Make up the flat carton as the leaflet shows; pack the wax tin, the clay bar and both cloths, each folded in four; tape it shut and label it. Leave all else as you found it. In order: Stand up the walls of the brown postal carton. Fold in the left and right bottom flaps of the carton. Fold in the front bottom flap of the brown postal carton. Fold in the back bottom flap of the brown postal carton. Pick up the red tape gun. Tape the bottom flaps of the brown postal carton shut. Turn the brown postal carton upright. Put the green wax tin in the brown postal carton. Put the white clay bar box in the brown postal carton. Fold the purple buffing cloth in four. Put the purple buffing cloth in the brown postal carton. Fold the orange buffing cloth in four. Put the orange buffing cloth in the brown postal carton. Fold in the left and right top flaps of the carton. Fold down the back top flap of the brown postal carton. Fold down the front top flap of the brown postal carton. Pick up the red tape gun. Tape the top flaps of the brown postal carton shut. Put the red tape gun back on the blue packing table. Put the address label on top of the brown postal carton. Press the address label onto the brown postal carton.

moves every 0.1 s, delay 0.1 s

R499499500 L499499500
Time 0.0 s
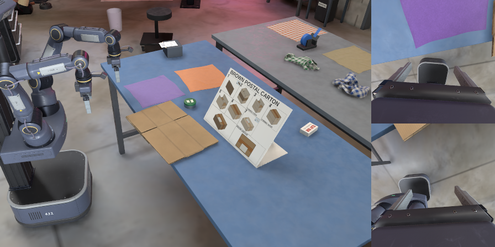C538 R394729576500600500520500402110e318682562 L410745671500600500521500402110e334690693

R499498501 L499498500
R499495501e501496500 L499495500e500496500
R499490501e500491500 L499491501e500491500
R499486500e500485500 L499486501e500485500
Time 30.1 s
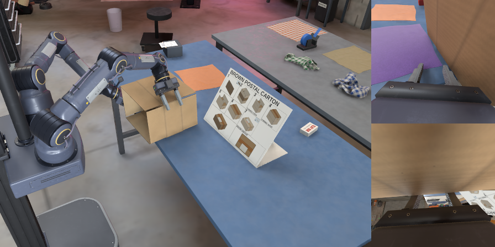C538 R494730574540571442583500556060e434656546 L442768638584553511513500401050e337688658

L498499501
hold
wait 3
L501499498
hold
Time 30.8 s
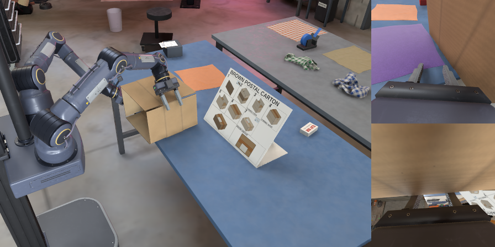C538 R494730574540571442583500556060e434656546 L441768639584553511514500401050e336688658

hold
hold
L487493493500498499500
L474487488500496499503
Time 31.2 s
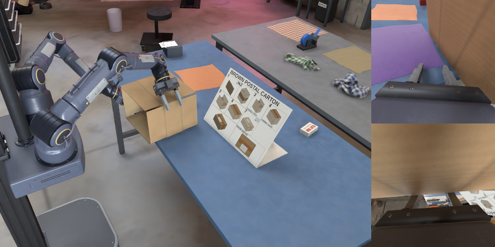C538 R494730574540571442583500556060e434656546 L441768639584553512514500401050e336688658

L467483485500494500500e480487499
L467483484500494500504e482488498
L468483484500494500500e481489498
L468484485500494500505
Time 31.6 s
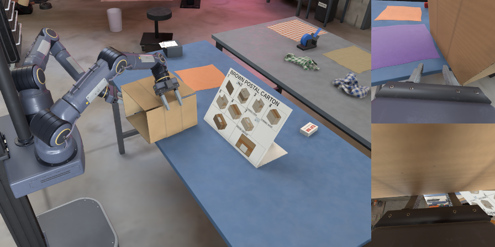C538 R494730574540571442583500556060e434656546 L428761633583553518522500402054e329683658

L471485485500493500500
L475486485499492500500
L481487483498490499500
L488489483497489498500
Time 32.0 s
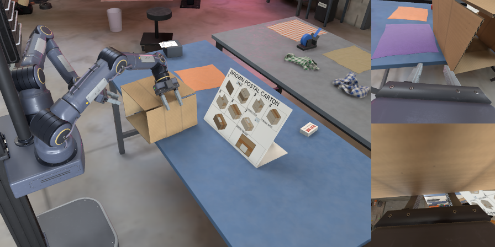C538 R494730574540571442583500556060e434656546 L416755628580553526532498405055e323680657

L494490483496488498500e512522504
L496491483496487498500e519528504
L499492483496488498500e526529503
L502493482496489498500e532528501
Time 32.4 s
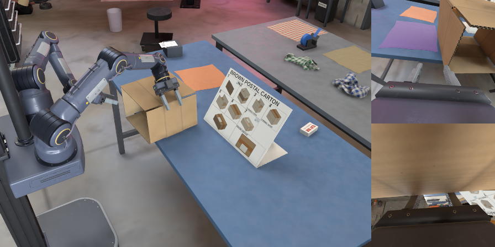C538 R494730574540571442583500556060e434656546 L414751621576553537548492413055e327687658

L506493482497492498500
L510494482499495499500
L515495482
L516496484500499500500
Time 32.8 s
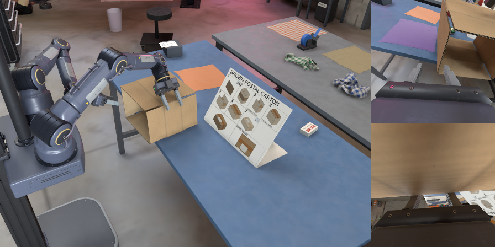C538 R494730574540571442583500556060e434656546 L417749614573553543556488418055e341697658

L511497489
hold
hold
hold
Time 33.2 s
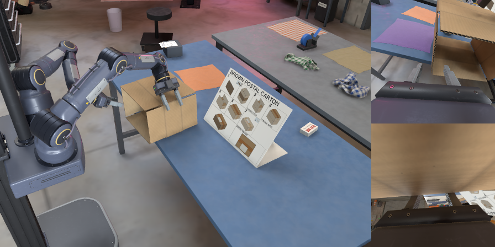C538 R494730574540571442583500556060e434656546 L421748611573553543557488418055e350700656

L509503505503500496493e498509499
L520506511505499492500
L525507515506499491500
L525507514507499491493
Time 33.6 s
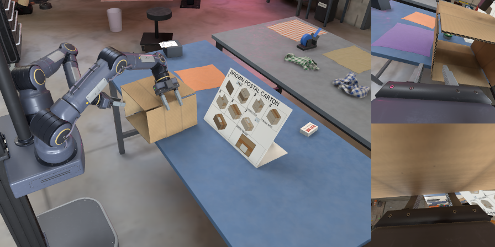C538 R494730574540571442583500556060e434656546 L426750614576546546557488418048e350702656

L524506514507499491500e506512497
L522506513506499491494e505514496
L514504509504499494500
hold
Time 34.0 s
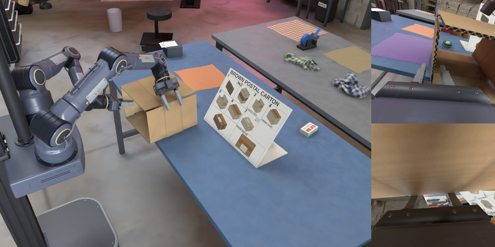C538 R494730574540571442583500556060e434656546 L436753620580532551556488418035e353707654

hold
L499499499500500500493
L499499499
L499499499500500500493
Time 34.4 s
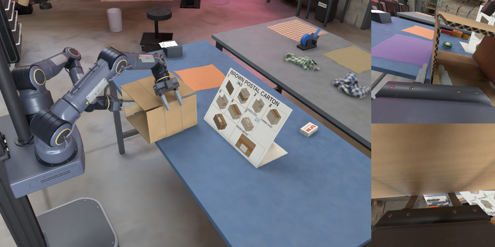C538 R494730574540571442583500556060e434656546 L436753620580531551556488418028e353708654

hold
L500499499500500500493
hold
L500499499500500500494
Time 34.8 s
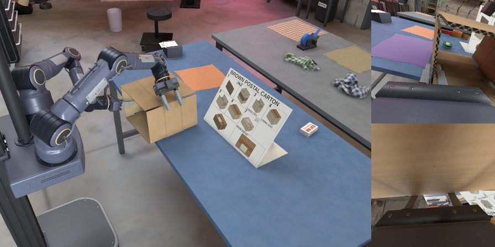C538 R494730574540571442583500556060e434656546 L436753620580531551556488418014e353708654

hold
L499499499500500500497
hold
L500499498
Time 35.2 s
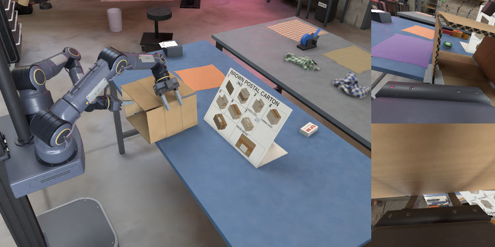C538 R494730574540571442583500556060e434656546 L436753620580531551557488418003e353708654

hold
L500499498500500500497
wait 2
R501496496 L500499499500501500504
R503491493
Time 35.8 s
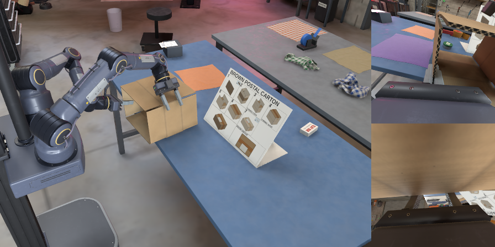C538 R494730574540571442583500556060e434656546 L436753620580531551557488419003e353708654

R505488491
R504489491
R503490491502501499500
R501491491504502499500
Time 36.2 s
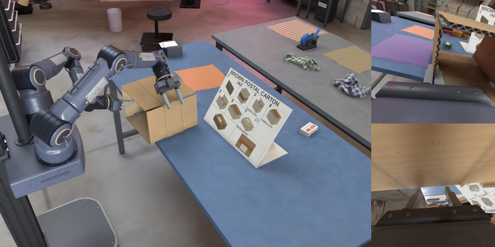C538 R495726572540571442582500557060e434653544 L436753620580531551556488418003e353707654

R499493489507504498500
R497496488509505498500
R495496486512507497500
R493497486515508497500
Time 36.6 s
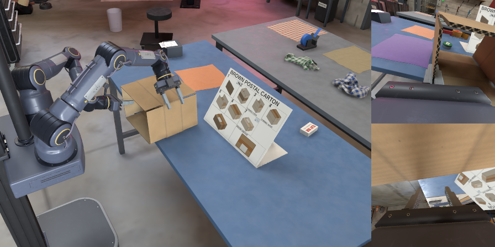C538 R495724568539575446585493552060e435647539 L436753620580531551556488418003e353707654

R492497486516508497500
R493498487514507497500
R495498491509505498500
hold
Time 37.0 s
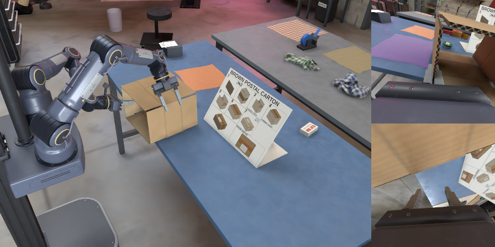C538 R493723563538583458589479540060e434636529 L436753620580531551556488418003e353707654

hold
hold
hold
hold
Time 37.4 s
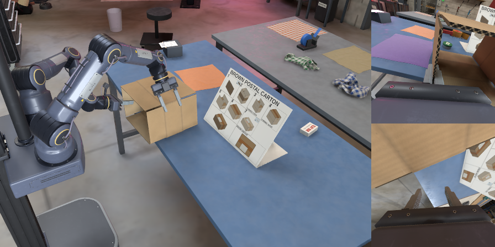C538 R492722562537584460590478537060e434635527 L436753620580531551556488418003e353707654

hold
R501499499
hold
R500500498
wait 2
